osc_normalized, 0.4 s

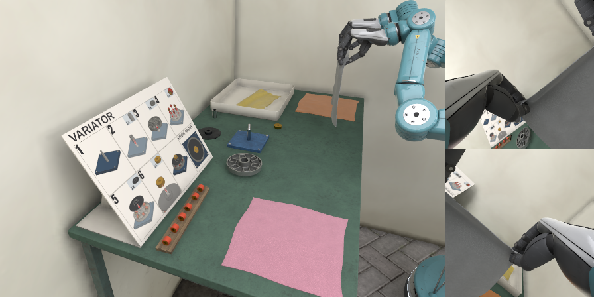R 690 -123 301, 49 10 -87, 85 17 50, 0, tips 16 32 124, 22 45 124, 5 46 125. L 652 74 303, 50 9 -86, -85 -16 -50, 0, tips 16 -34 123, 20 -46 124, 4 -44 124. Base. Camera 473 1132 565, 44 -75 -50, -86 -50 0

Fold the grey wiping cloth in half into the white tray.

[0.003, 0.001, -0.002, 0.000, 0.000, 0.000, 1.00, 0.000, 0.000, 0.000, 0.000, 0.000, 0.000, 0.000, 0.000, 0.000, -0.002, -0.001, -0.002, -0.006, 0.008, 0.000, 1.00, 0.000, 0.000, 0.000, 0.000, 0.000, 0.000, 0.000, 0.000, 0.000, 0.449, 0.166, -0.091]
